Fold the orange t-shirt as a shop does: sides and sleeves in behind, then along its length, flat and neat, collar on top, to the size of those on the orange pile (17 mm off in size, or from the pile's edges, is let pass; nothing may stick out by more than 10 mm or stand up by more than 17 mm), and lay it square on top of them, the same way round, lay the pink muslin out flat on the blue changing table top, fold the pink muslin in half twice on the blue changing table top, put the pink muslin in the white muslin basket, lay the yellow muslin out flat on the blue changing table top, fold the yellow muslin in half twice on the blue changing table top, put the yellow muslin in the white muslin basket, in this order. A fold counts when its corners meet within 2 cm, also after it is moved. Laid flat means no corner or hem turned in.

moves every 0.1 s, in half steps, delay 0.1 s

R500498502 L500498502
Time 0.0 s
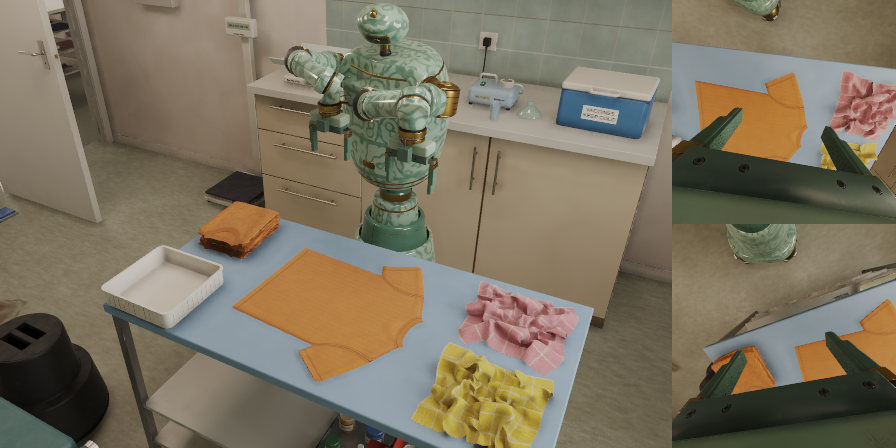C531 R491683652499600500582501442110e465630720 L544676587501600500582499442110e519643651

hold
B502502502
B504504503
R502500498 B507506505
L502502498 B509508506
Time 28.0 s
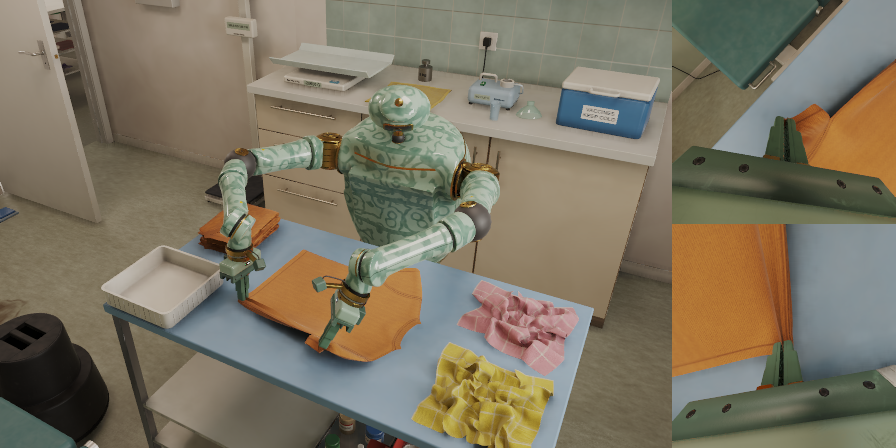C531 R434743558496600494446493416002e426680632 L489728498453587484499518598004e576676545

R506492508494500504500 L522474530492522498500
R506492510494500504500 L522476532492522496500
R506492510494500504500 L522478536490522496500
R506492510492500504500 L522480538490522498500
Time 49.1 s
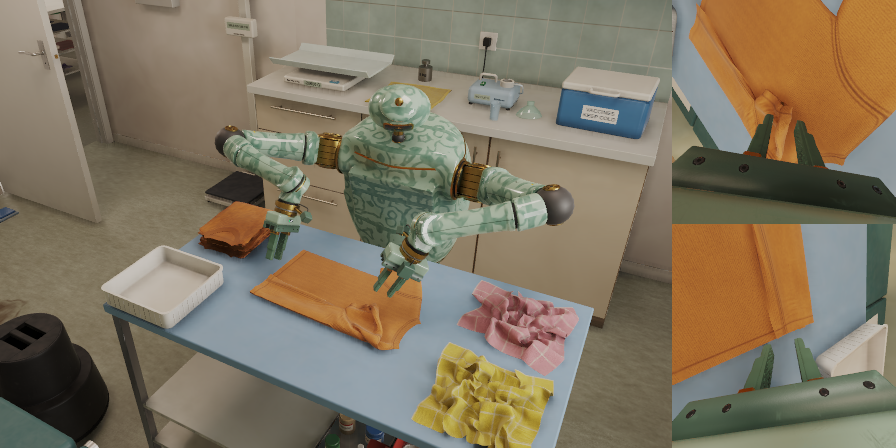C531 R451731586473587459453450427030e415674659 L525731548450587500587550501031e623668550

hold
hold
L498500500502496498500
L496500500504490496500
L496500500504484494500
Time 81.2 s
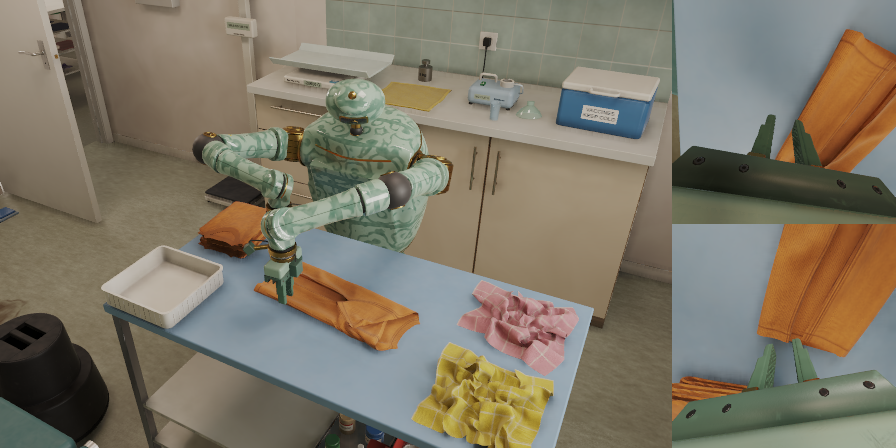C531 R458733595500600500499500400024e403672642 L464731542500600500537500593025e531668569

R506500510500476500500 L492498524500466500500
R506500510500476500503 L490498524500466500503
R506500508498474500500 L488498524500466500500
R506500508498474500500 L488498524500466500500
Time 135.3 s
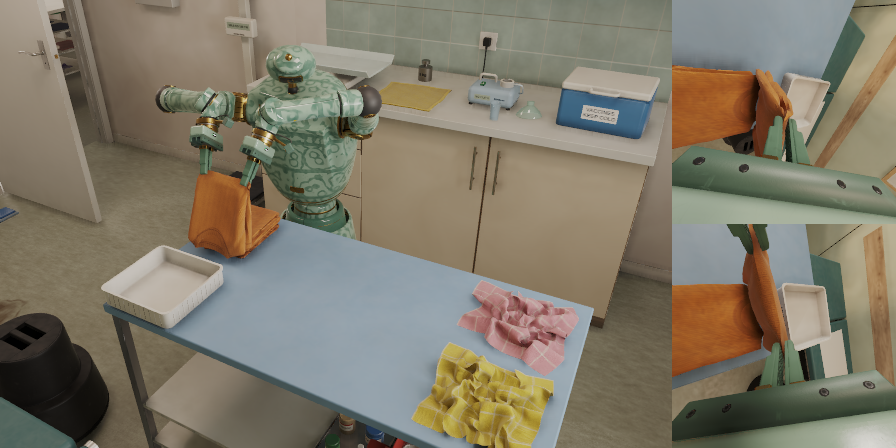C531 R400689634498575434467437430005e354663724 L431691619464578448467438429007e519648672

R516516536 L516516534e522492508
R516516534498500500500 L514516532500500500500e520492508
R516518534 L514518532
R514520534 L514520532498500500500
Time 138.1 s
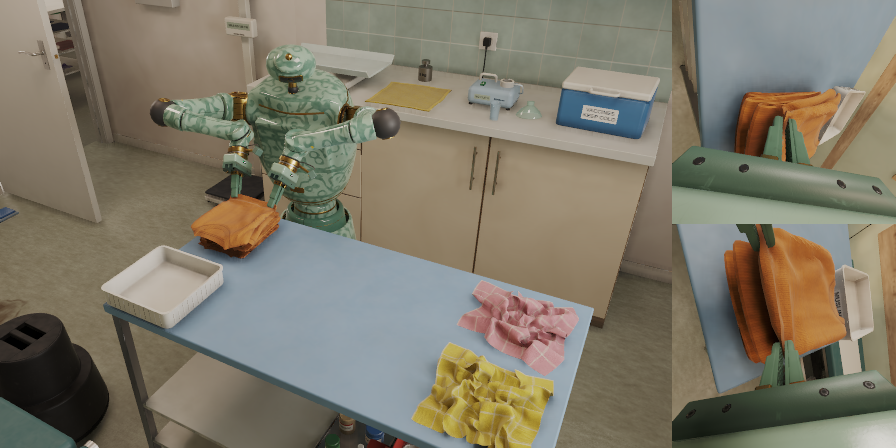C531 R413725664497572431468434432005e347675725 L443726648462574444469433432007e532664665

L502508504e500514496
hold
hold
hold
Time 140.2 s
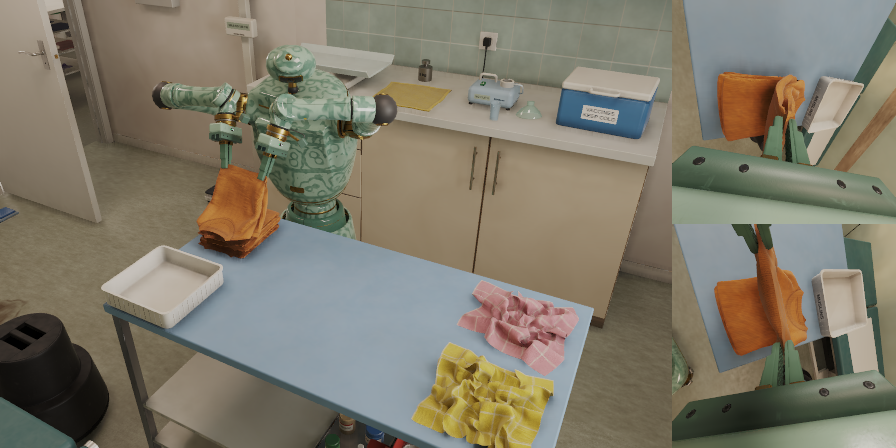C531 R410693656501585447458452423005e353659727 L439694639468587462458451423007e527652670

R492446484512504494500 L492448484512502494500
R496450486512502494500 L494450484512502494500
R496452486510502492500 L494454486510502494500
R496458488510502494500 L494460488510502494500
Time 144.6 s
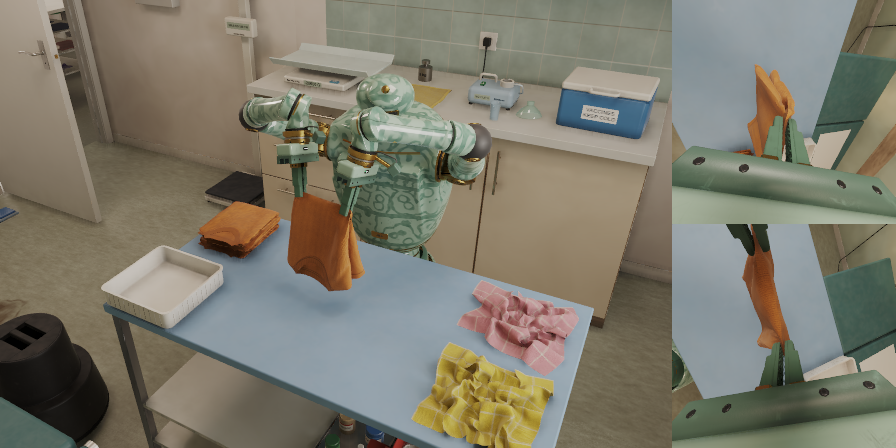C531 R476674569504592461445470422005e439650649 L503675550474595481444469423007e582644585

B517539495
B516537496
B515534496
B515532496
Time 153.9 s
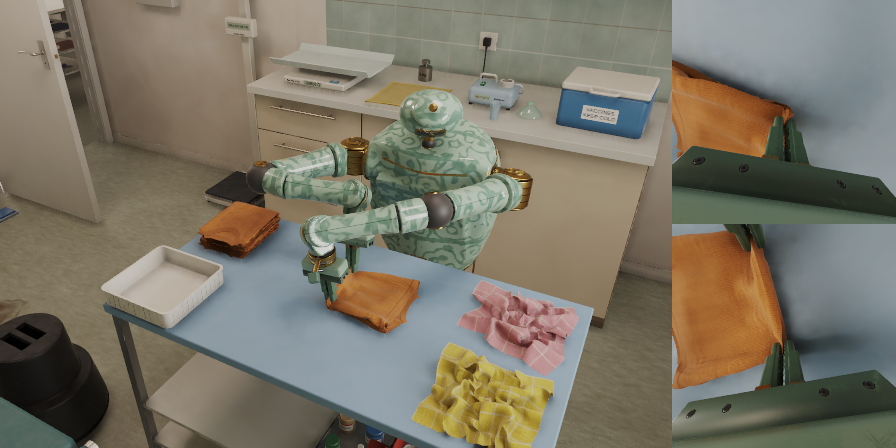C531 R506742585496596473411509546005e442689629 L492741554513599505412509546005e557679563

R500500502500500500510 L500500502500500500510
R500500502500500500505 L500500502500500500505
hold
hold
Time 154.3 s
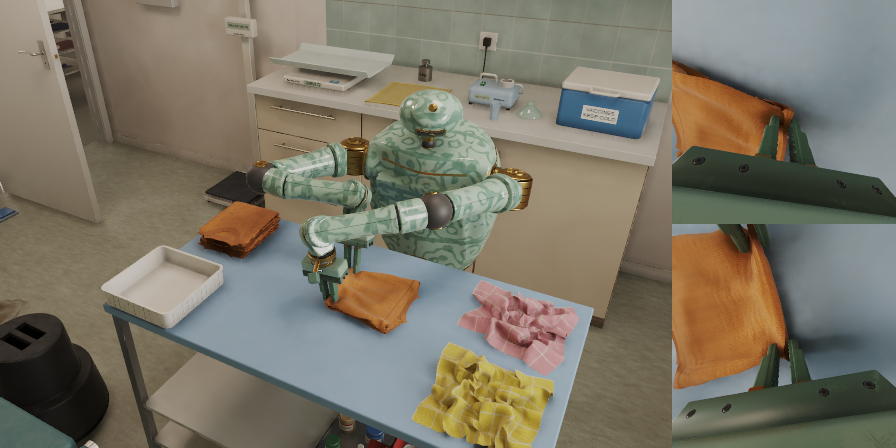C531 R506742585496596473411509546009e442689629 L492742554513599505412509546010e556679563

R502498500
L500498500
R500498500500500500513 L500498500500500500513
hold
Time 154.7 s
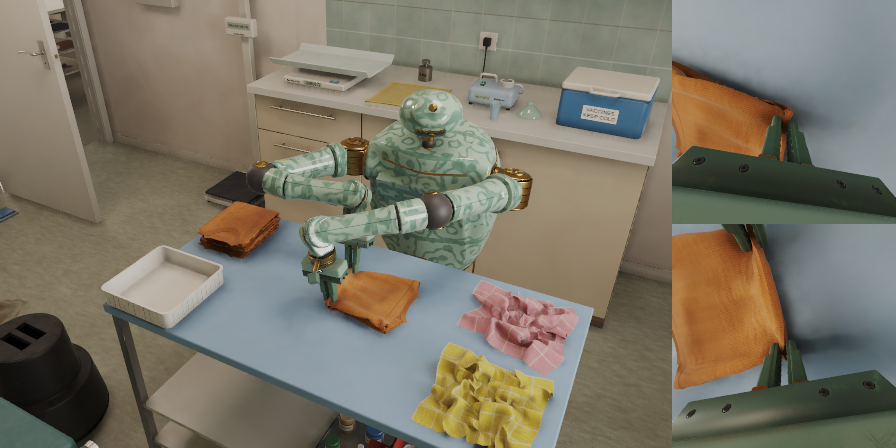C531 R506742585496596473411509546012e442689629 L492742554513599505412509546010e556679563

R500492500 L500492500500500500506
R502484500 L500484500
R504476500 L504476500
R508468498 L508470498
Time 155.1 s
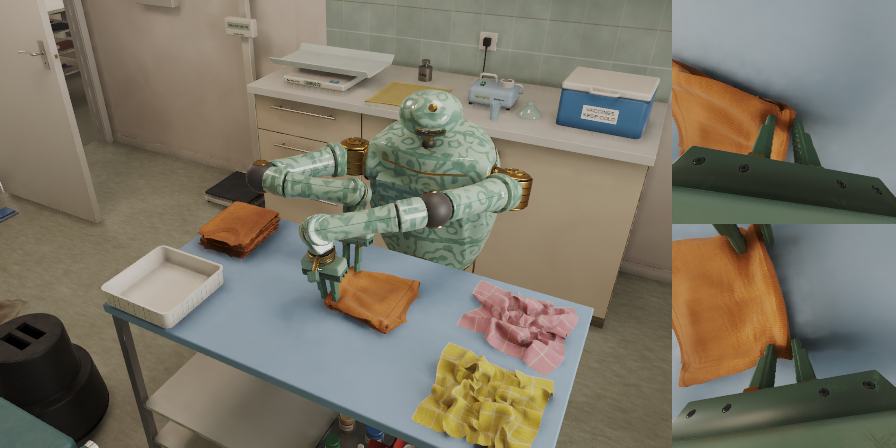C531 R506739585496596473411509546022e442688629 L492740554513599505412509546024e556678564

R512464494 L512466496
R518464492 L516464494
R526474490502500500500 L524470490
R532486486502500502500 L530484486502500504500
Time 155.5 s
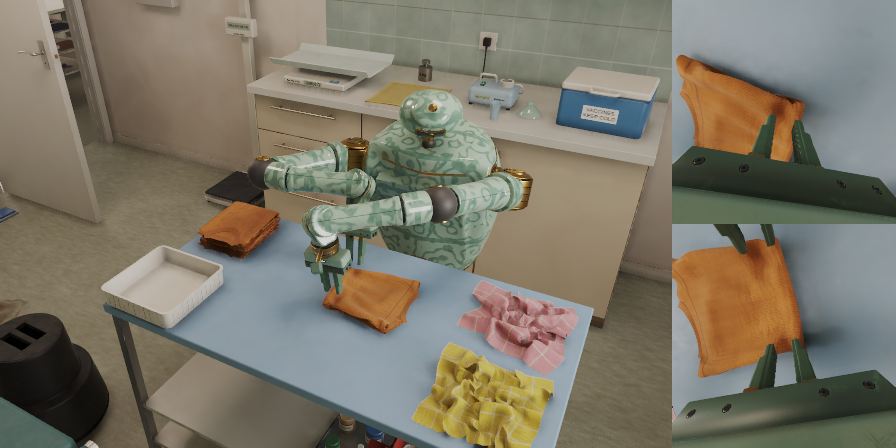C531 R510732583496596473411509546022e445683625 L496732552513599505412509546024e560672561

R542494482504500504500 L538494482
R552496478504500504500 L546496480500500506500
R560496478504500504500 L554496478500500506500
R566498478502500504500 L560496474500500506500
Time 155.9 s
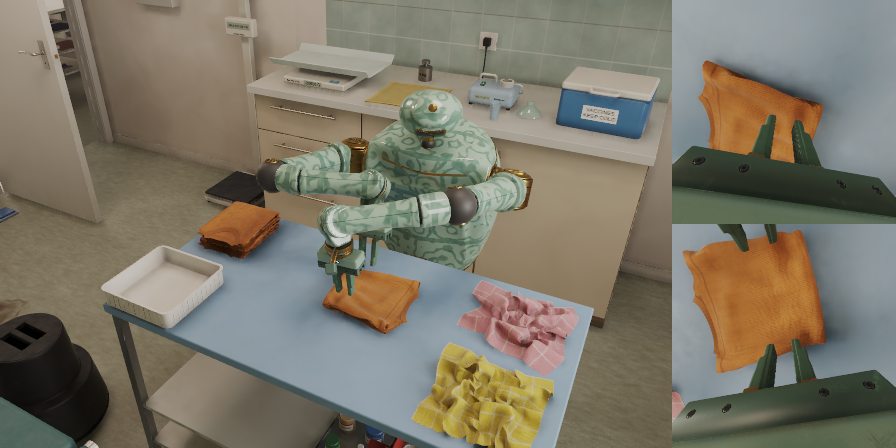C531 R519731579493597476411505546022e452681616 L503732549509600505411505546024e569670554

R570498476502500504500 L560496472500500506500
R568498474504500504500 L560496472500498506500
R562498476504500504500 L556498474500500504500
R556498478 L550500478500500504500
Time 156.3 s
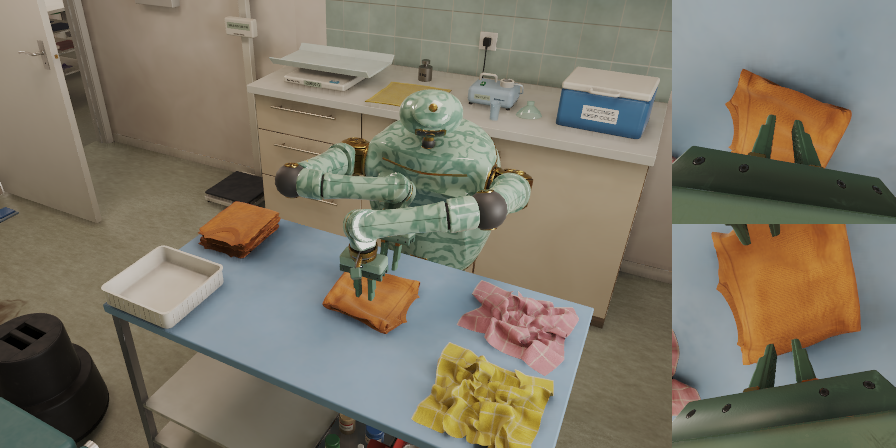C531 R533731574490597479411501546022e466678604 L516731543504600505411501545024e584668545

R548504480500500502500 L544506480
R540514482 L538514482
R534520484 L530520486
R528522486 L524522488
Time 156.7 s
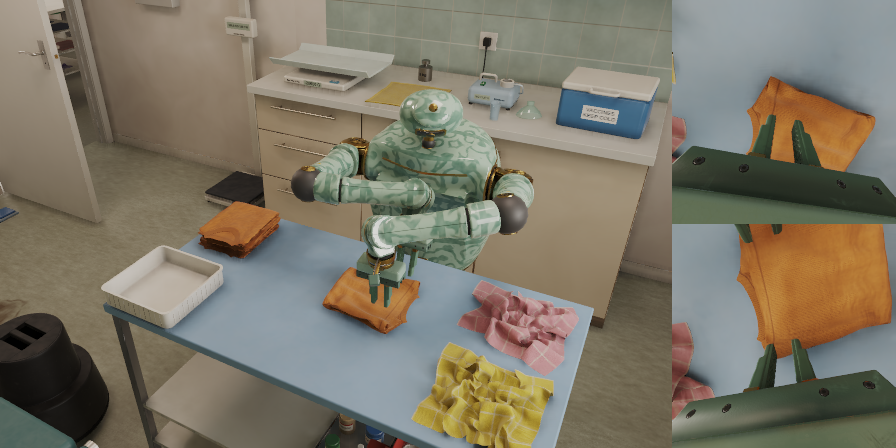C531 R543733570488597479411499546022e477678598 L525733538502600505411500546024e594668540

R518518492 L516516492
R508508496 L510508498
R502500500 L502500500
hold
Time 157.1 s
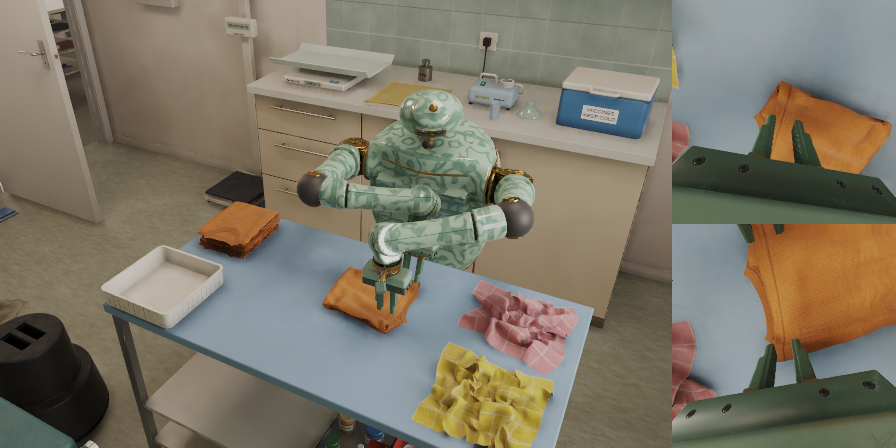C531 R546736568489597479411499546022e481680596 L528736537503600505411500546024e598670539

hold
R498504502 L498504500
R496510504 L496508498
R496514504 L494514496
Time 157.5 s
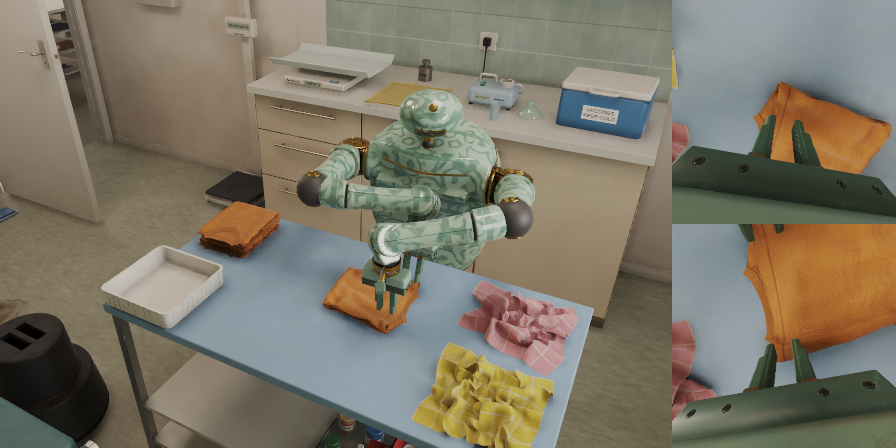C531 R545737568489597479411500546022e481681596 L527737537503600505411500546024e597670539

R496516504 L494516496
R494516504e490518502 L492518496
R494516506 L492516496
R494514506 L494514498
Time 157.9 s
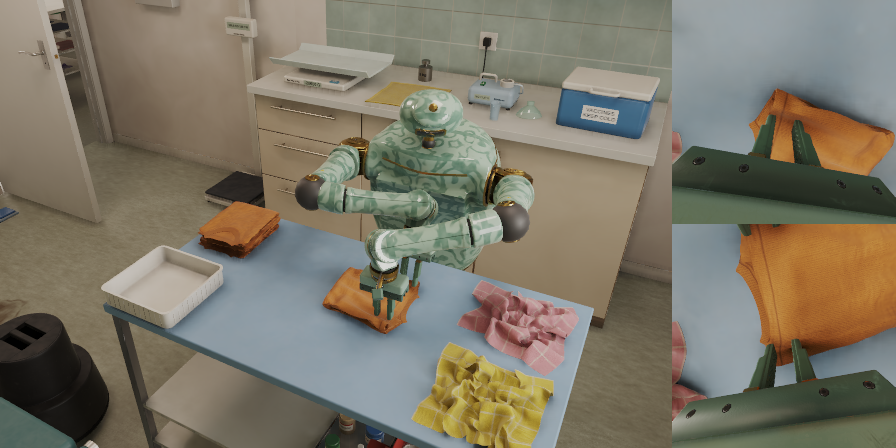C531 R544740569489597479411500546022e480683596 L526740535503600505411500546024e595672539

R496512504 L496512498
hold
hold
L500498500
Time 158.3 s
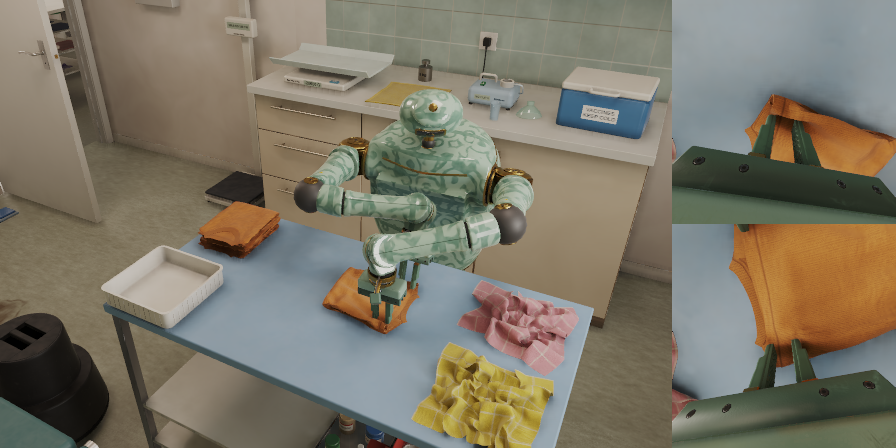C531 R544742569489597479411500546022e479685596 L525743535503600505411500546024e594674539

hold
R500500500
L500500502
R500502502 L500502502
R500502502
R500502500 L500502502
L500502502
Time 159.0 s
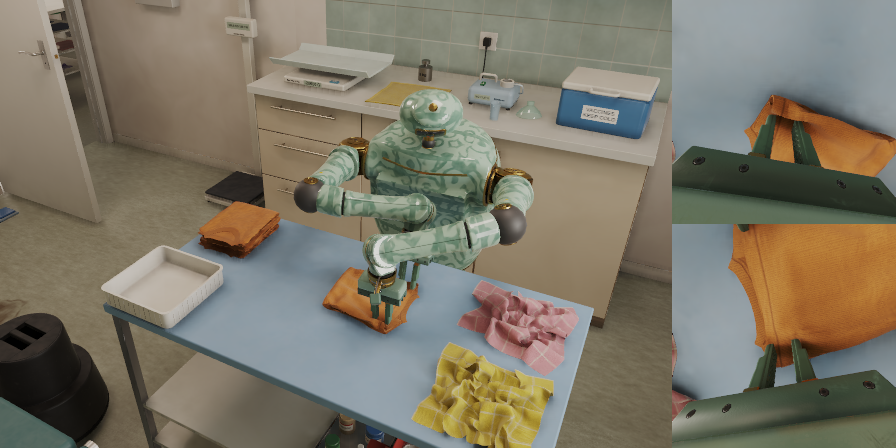C531 R543743569489597479411500546022e479686596 L525743535503600505411500546024e594674539

L500504500
hold
R500502500
hold
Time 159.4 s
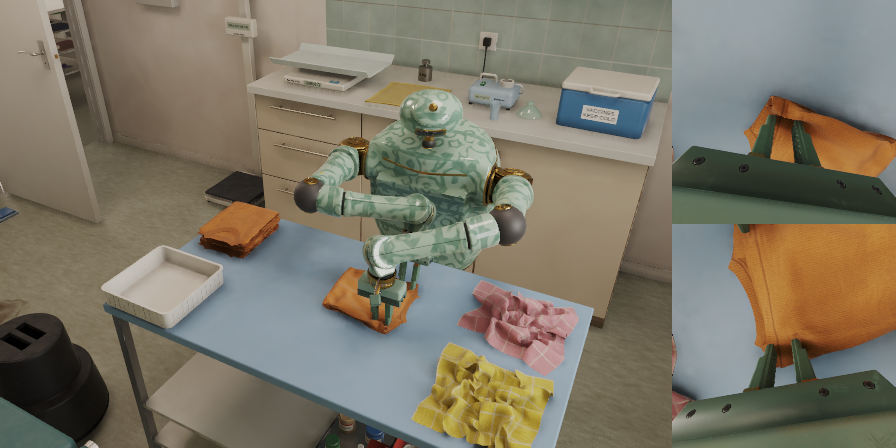C531 R543743569489597479411500546022e479686596 L525744535503600505411500546024e594674539

R500500500500500500497 L500502502500500502496
R500500502
hold
R500502500
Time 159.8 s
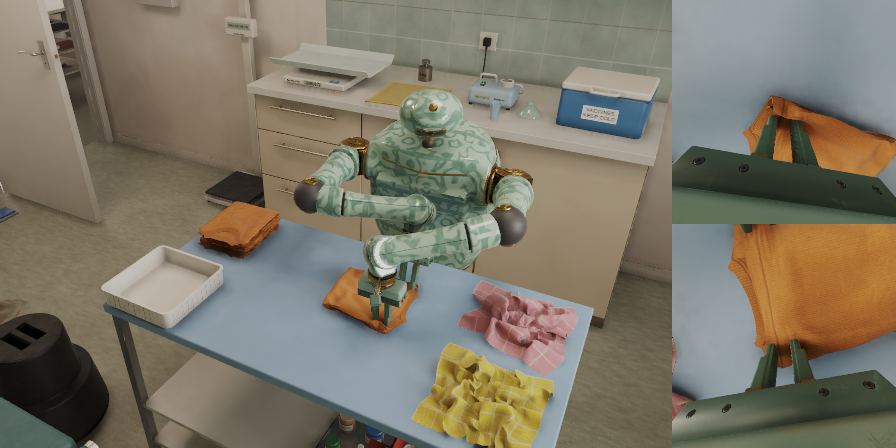C531 R543743569489597479411500546019e479686596 L525744535502600505411499546020e594675538

R500502500500500500496 L502500500500500500495
L502502500
R500500500500500500496 L502502500500500500497
R500500500
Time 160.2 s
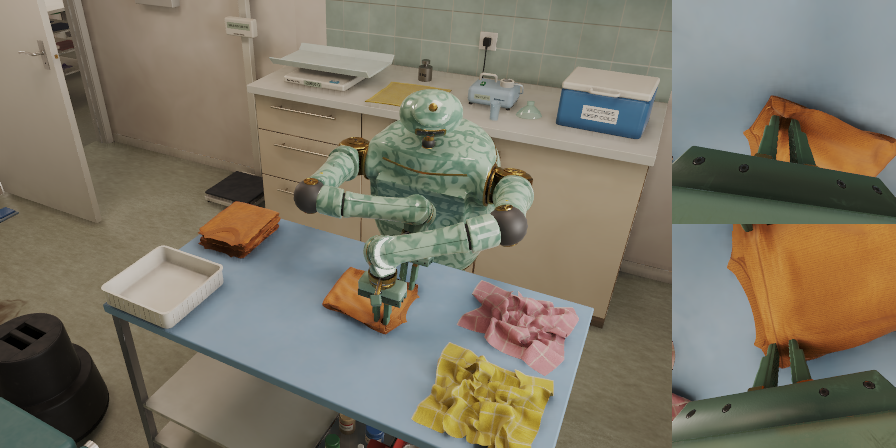C531 R543744569489597479411500546012e479686596 L525744535502600505411499546013e595675538

hold
R500502500 L500502502
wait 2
R502500500498500500497 L500500500500500498497
L500502500500500498497
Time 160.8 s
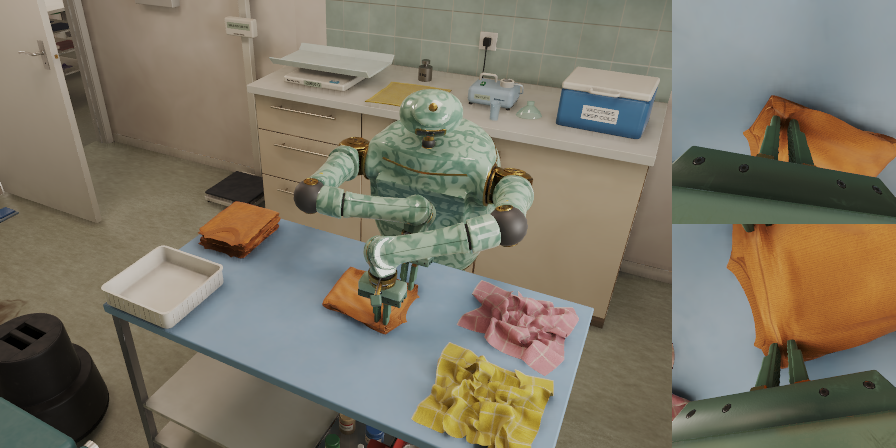C531 R543744569489597479411500546012e479686596 L525744535502600505411499546013e595675538

R500502500 L500502502500500500497
hold
L502500500500500500506
L500502500
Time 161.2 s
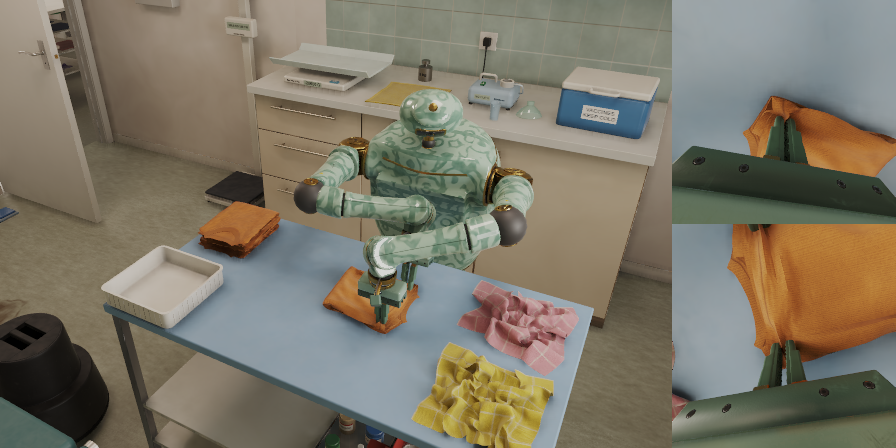C531 R543744569489597478411500546008e479686596 L525744535502600505411499546003e594675538

R500502500500500500497 L500502500500500500497
hold
R500500500500500500505
L500502500500500500504
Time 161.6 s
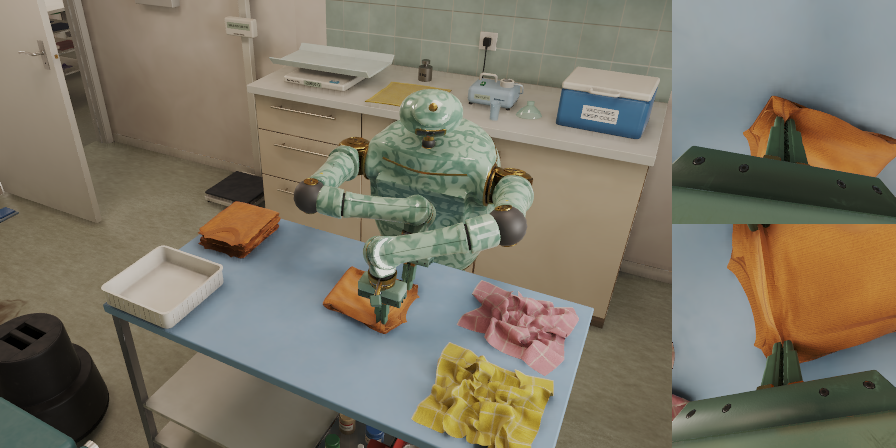C531 R543744569489597478411500546002e479686596 L525744535502600505411500546003e594675538

R500502500500500500495 L500502500500500500495
hold
hold
hold
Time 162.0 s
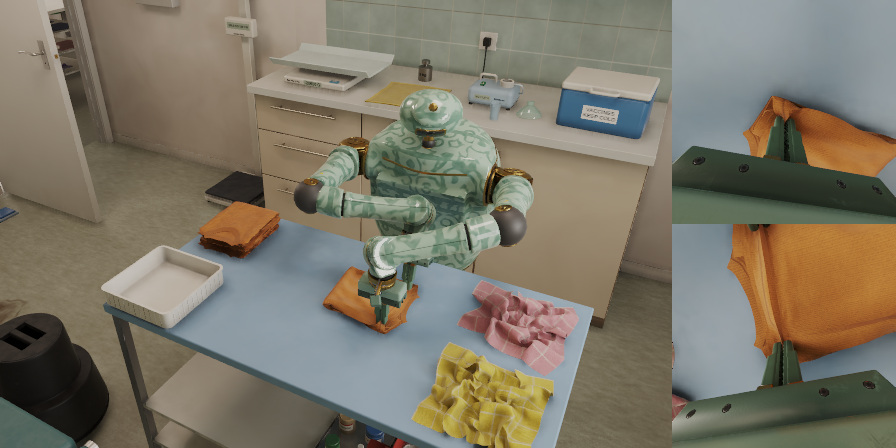C531 R543744569489597479411500546002e479686596 L525744535502600505411500546003e594675538

hold
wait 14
R500492500 L500492502498500500500
R500482500 L500482502
R498474500 L500474502
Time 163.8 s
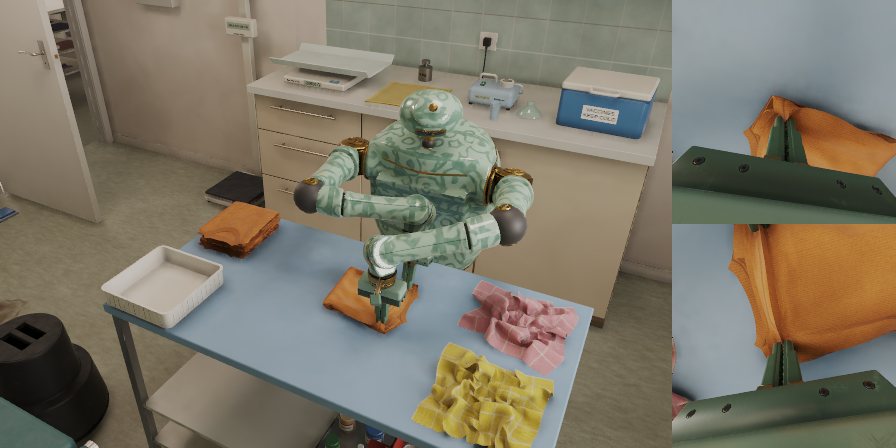C531 R543743569489597479411500546002e479686596 L525743535502600504411500546003e594675538

R498468502 L498468504
R496464502 L496464504
R494462504 L494462506
R490460504 L492458506500502500500
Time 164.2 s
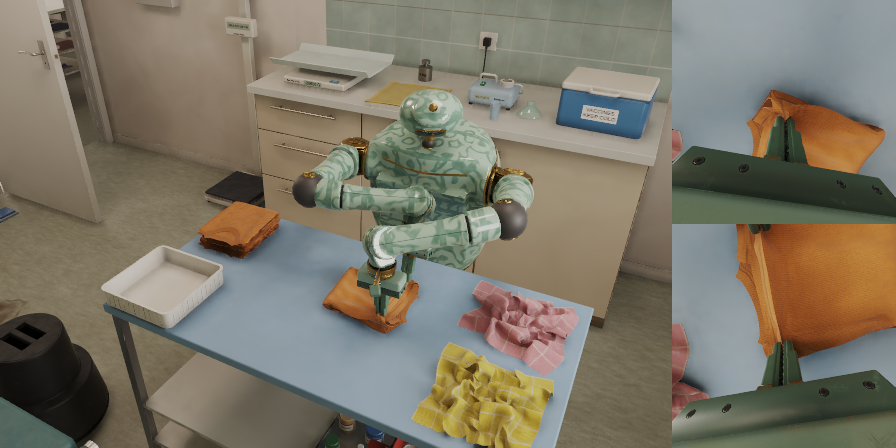C531 R542735569489597478411500546002e478680597 L524736536502600504411500546003e594670540

R488458506 L490456508
R486458506 L488456510
R484458508 L486458512
R482458510 L482458512
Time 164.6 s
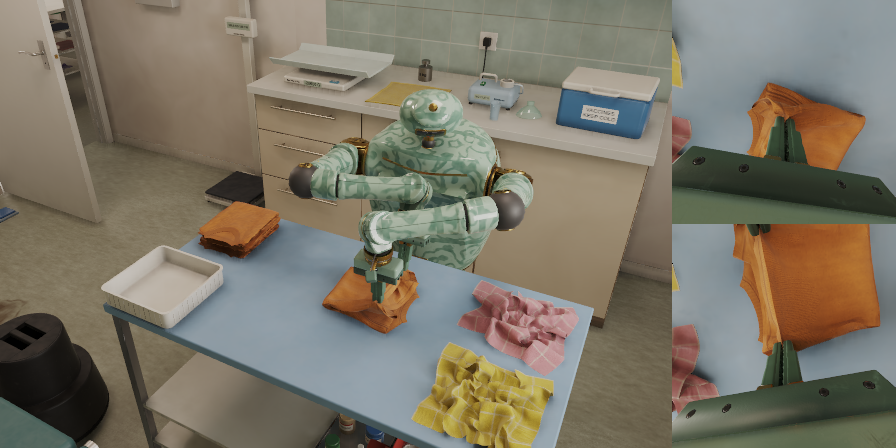C531 R540727570489597479411500546002e476676599 L522728537502600504411500546003e593666541

R480458512 L480458512
R478460512 L478460512
R476462512 L476462514
R474466512500500500500 L476466516
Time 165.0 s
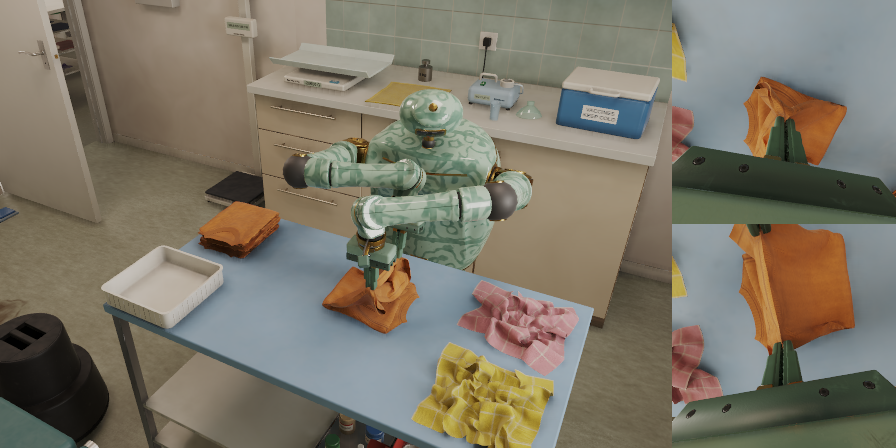C531 R535719572489597478411500546002e472671602 L517719539502600504411500546003e589662545

R476470512 L478470516
R478474510 L480474514
R480478510 L480476512
R480482510 L480480512
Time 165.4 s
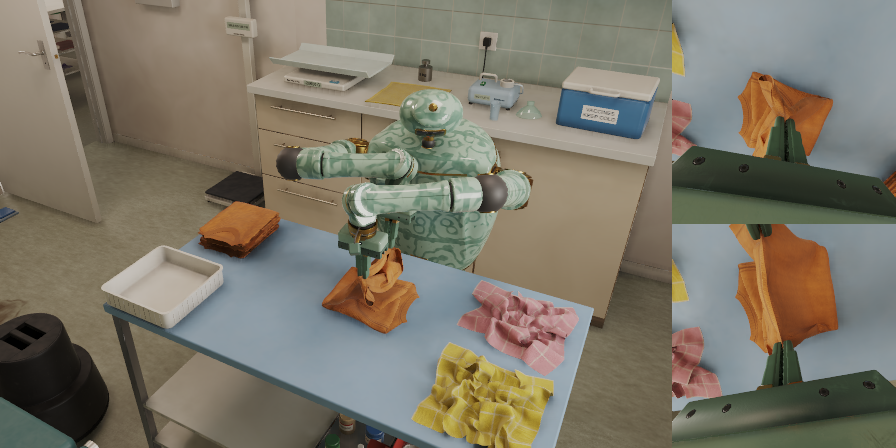C531 R530713574489597478411500546002e467667606 L513713542502600504411500546003e584659548

R484484510 L484484510
R490490506 L492490508
hold
hold
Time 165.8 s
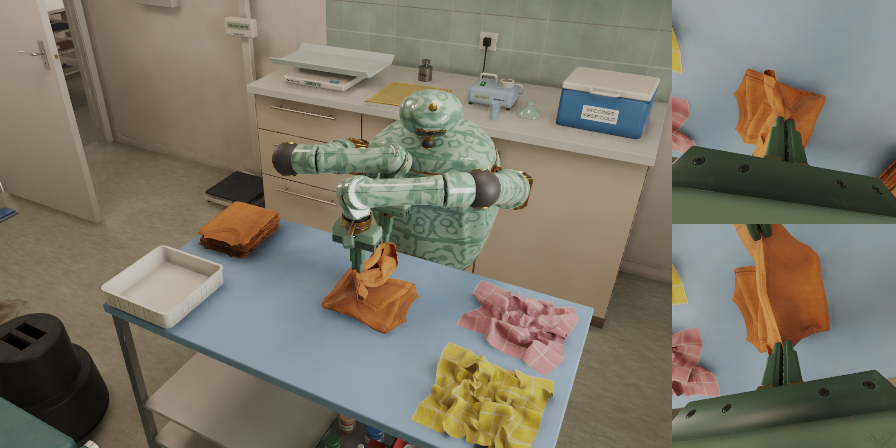C531 R527710576489597479411500546002e464665609 L510710544502600504411500546003e580657551

L500500500
hold
hold
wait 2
B500499500
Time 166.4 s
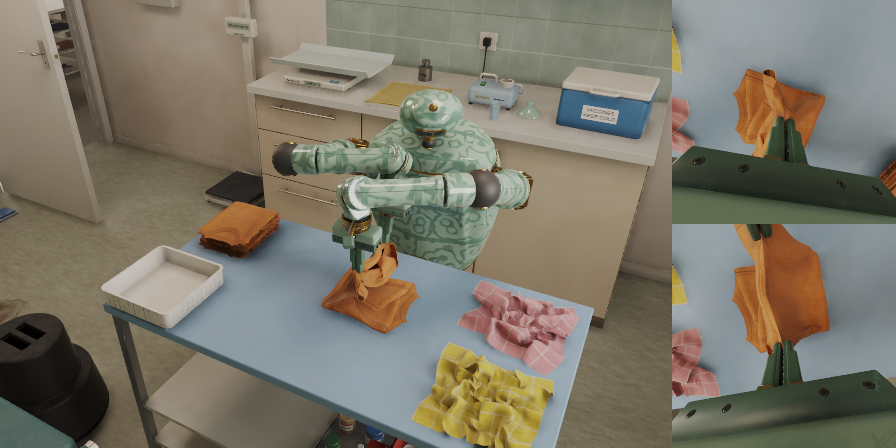C531 R527710575489597479411500546002e464665609 L510711544502600504411500546003e580658551

B500491500
B501479500
B501466500
B501455500
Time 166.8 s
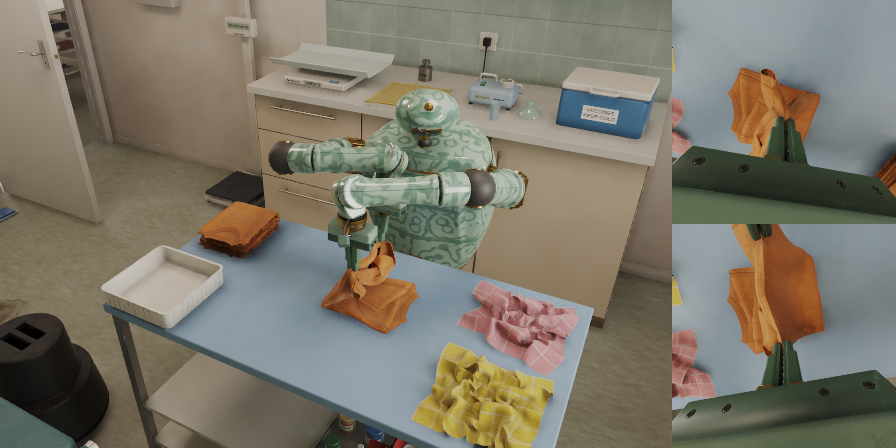C531 R520710579489597479411500546002e457665613 L503711547502600504411500546003e573658554

B501447500
B502442500
B502439500
B502440500
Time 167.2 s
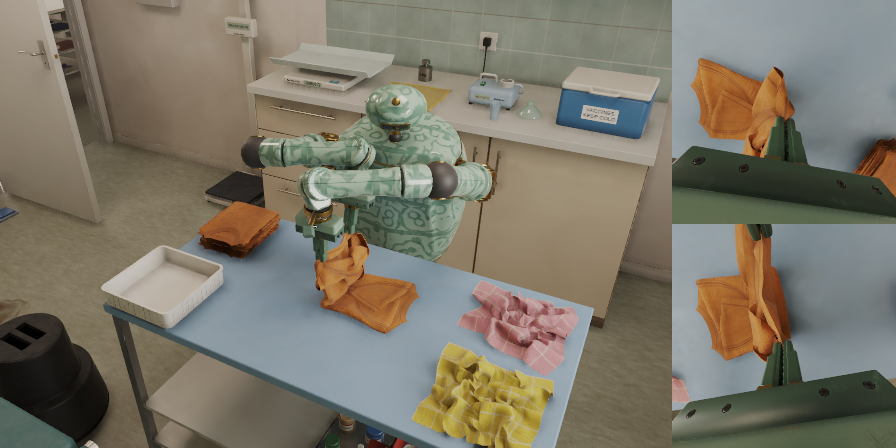C531 R501710588489597479411500546002e441665621 L484711557502600504411500546003e557658562

B501445500
B501451500
B501462500
B501474500
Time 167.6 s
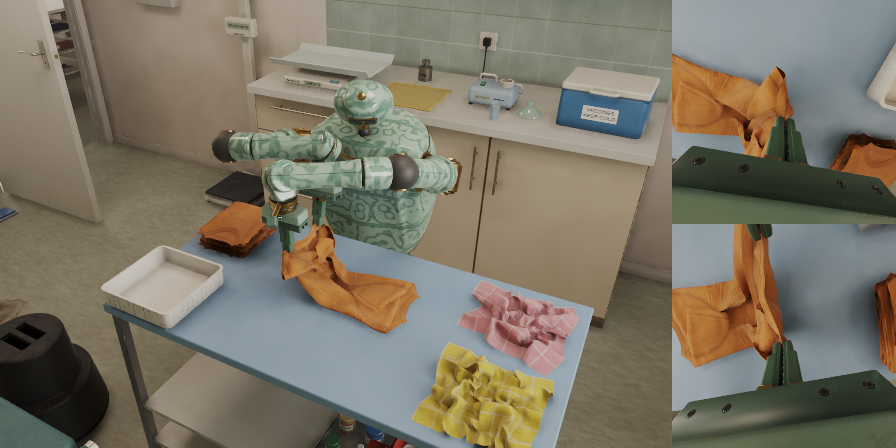C531 R481710598489597478411500546002e420665631 L463711567503600504411500546003e536658573

B501487500
hold
hold
hold
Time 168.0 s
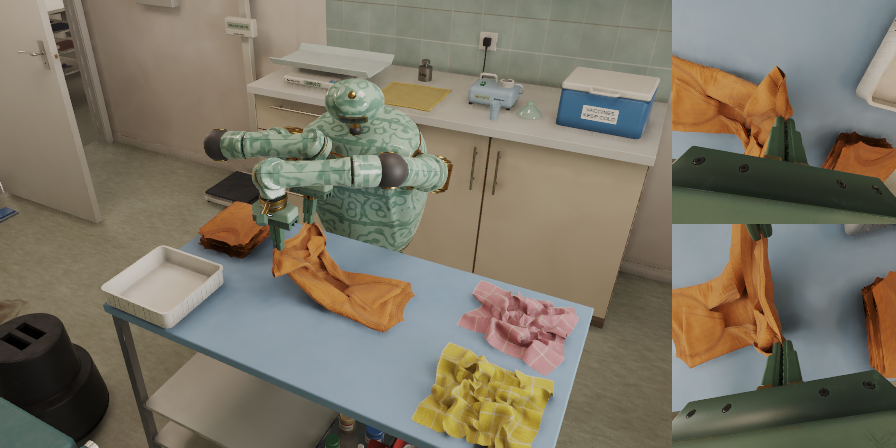C531 R476710600489597479411500546002e413665634 L459711568502600504411500546003e529658576

hold
hold
hold
R496504504 L496504504
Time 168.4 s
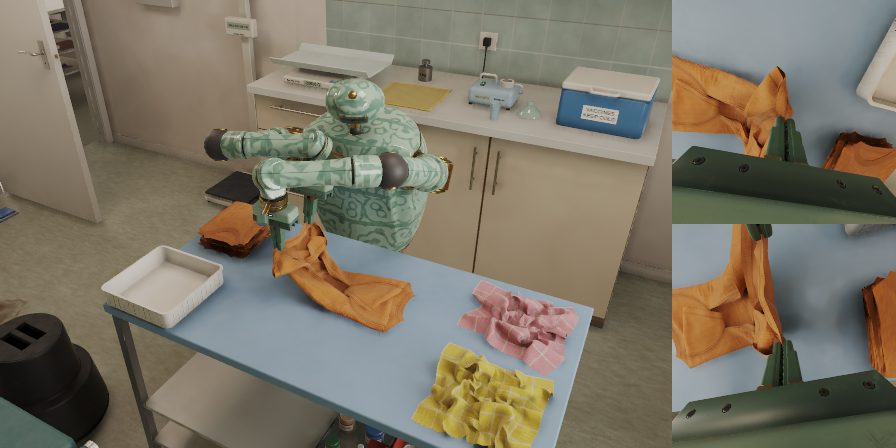C531 R476710600489597479411500546002e414665634 L459711568502600504411500546003e529658576

R490510508 L490508508
R484514510 L486514510
R484516512 L484516510
R484518512 L484518510
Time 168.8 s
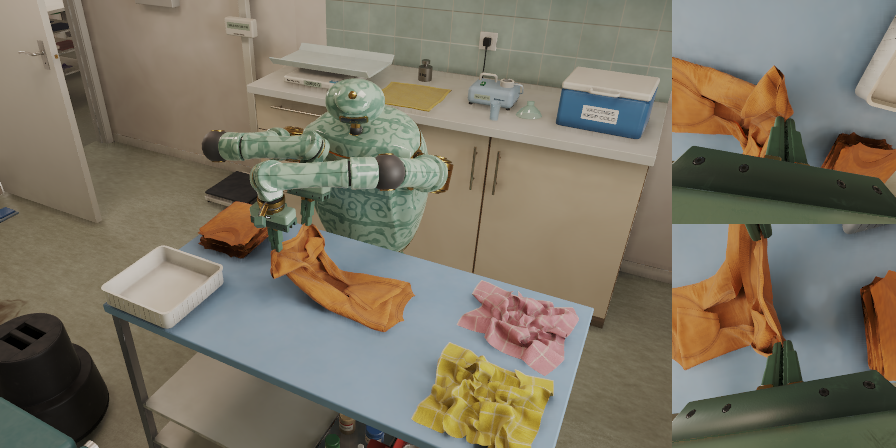C531 R474713602489597478411500546002e412666635 L457713570503600504411500546003e528659576

R482520512 L482520512
R480524514 L480524512
R480526514 L480526512
R480528514 L480530512
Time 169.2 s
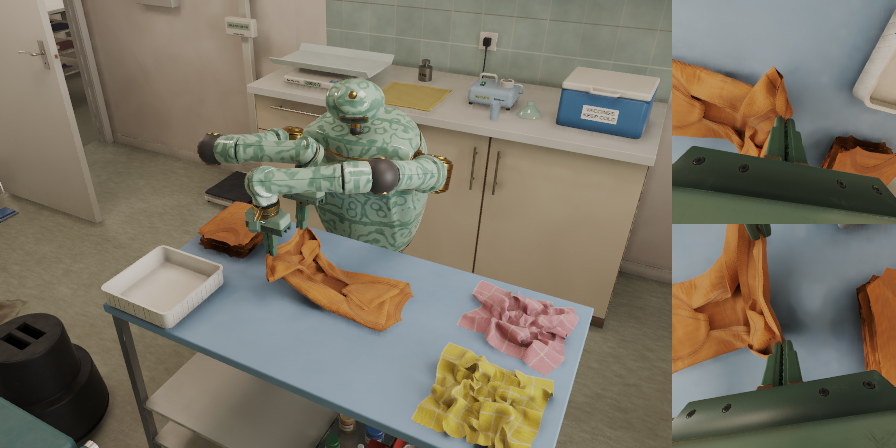C531 R470718604489597478411500546002e407670637 L453718572503600504411500546003e524662577

R480530514 L480530512
R480532514 L482532512
R482534514 L482534512
R482534512 L482534512
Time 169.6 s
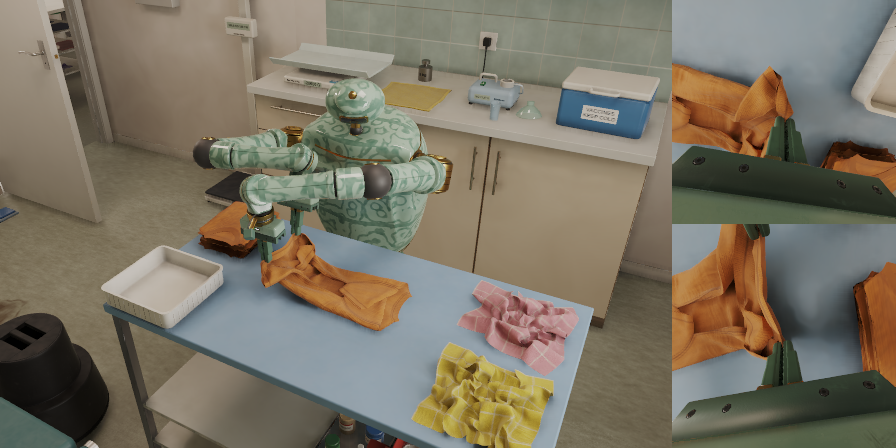C531 R465726607489597478411500546002e402675641 L448726575503600504411500546003e519667579

R484534512 L484534510
R484534510 L486534510
R488534510 L488534510
R488532510 L490532508500498500500
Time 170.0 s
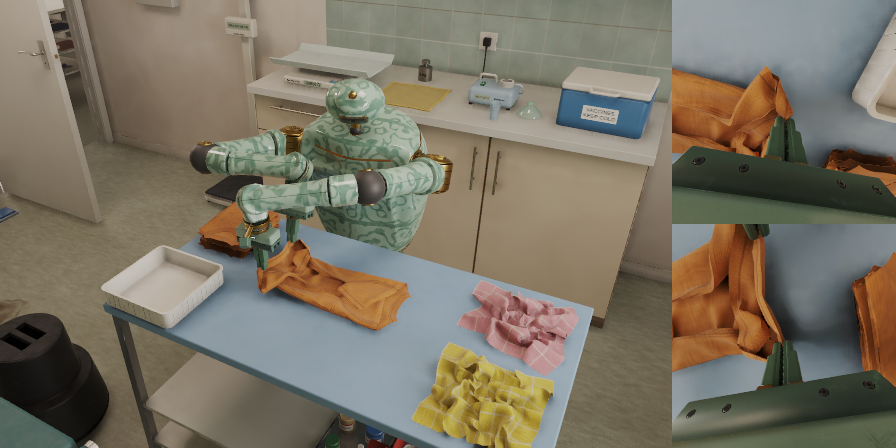C531 R462732609489597479411500546002e399679643 L445733577503600504411500546003e516671579

R490528510 L490528506
R492526508 L492526506
R494524506 L494524504
R496522504 L494522504
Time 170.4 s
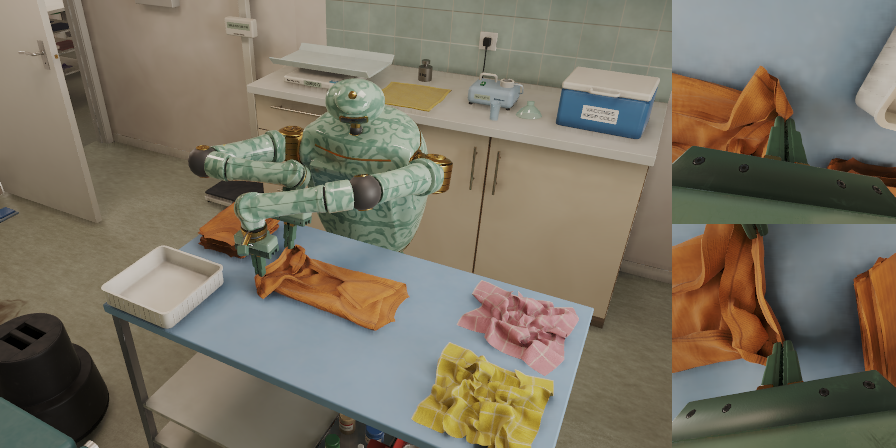C531 R460739611489597479411500546002e397683645 L443739578503600504411500546003e514675580

R496518504 L494518504
hold
R500502502 L500502502
hold
